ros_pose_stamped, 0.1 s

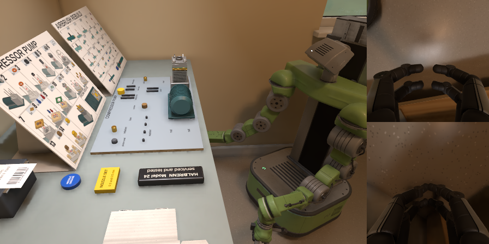R 375 -568 17, 5 -4 -100, 91 41 3, 0, tips 18 -4 146, 18 7 146, -18 6 147, -18 -6 147. L 490 237 263, 0 0 -100, 60 80 0, 16, tips 18 16 130, 18 -16 130, -18 -15 131, -18 15 131. Base. Camera 1023 625 1278, -35 -76 -55, -91 42 0
right_pose: {position: {x: 0.3749, y: -0.5681, z: 0.0173}, orientation: {x: 0.544, y: 0.839, z: -0.004, w: 0.031}}
right_gripper: {position: 0.0000}
right_thumb: {thumb_x: 0.0185, thumb_y: -0.0042, thumb_z: 0.1460}
right_index: {index_x: 0.0184, index_y: 0.0066, index_z: 0.1458}
right_middle: {middle_x: -0.0184, middle_y: 0.0065, middle_z: 0.1468}
right_ring: {ring_x: -0.0184, ring_y: -0.0063, ring_z: 0.1468}
left_pose: {position: {x: 0.4897, y: 0.2372, z: 0.2631}, orientation: {x: -0.315, y: -0.949, z: -0.002, w: 0.000}}
left_gripper: {position: 0.0159}
left_thumb: {thumb_x: 0.0184, thumb_y: 0.0160, thumb_z: 0.1303}
left_index: {index_x: 0.0184, index_y: -0.0159, index_z: 0.1303}
left_middle: {middle_x: -0.0184, middle_y: -0.0154, middle_z: 0.1308}
left_ring: {ring_x: -0.0184, ring_y: 0.0151, ring_z: 0.1305}
base: {forward: 0.0000, left: 0.0000, turn_left: 0.000}

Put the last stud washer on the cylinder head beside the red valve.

right_pose: {position: {x: 0.3694, y: -0.5589, z: 0.0272}, orientation: {x: 0.544, y: 0.839, z: -0.004, w: 0.032}}
right_thumb: {thumb_x: 0.0185, thumb_y: 0.0058, thumb_z: 0.1413}
right_index: {index_x: 0.0184, index_y: -0.0074, index_z: 0.1387}
right_middle: {middle_x: -0.0184, middle_y: -0.0109, middle_z: 0.1381}
right_ring: {ring_x: -0.0184, ring_y: 0.0110, ring_z: 0.1381}
left_pose: {position: {x: 0.4897, y: 0.2372, z: 0.2631}, orientation: {x: -0.315, y: -0.949, z: -0.001, w: -0.001}}
left_gripper: {position: 0.0161}
left_thumb: {thumb_x: 0.0184, thumb_y: 0.0159, thumb_z: 0.1303}
left_index: {index_x: 0.0184, index_y: -0.0160, index_z: 0.1302}
left_middle: {middle_x: -0.0184, middle_y: -0.0155, middle_z: 0.1307}
left_ring: {ring_x: -0.0184, ring_y: 0.0152, ring_z: 0.1304}
base: {forward: 0.0002, left: -0.0001, turn_left: 0.000}
